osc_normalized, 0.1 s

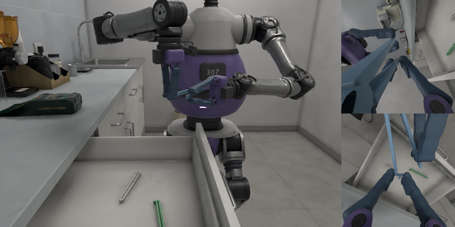R 586 -194 267, 1 0 -100, 93 37 1, 16. L 586 -128 261, 63 -78 0, 0 0 -100, 9. Camera 1266 -204 431, -95 1 -31, 2 100 0

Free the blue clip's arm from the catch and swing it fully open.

[-0.028, -0.018, 0.000, 0.008, -0.007, -0.046, 1.00, 0.000, 0.000, 0.000, 0.000, 0.000, 0.000, 1.00]
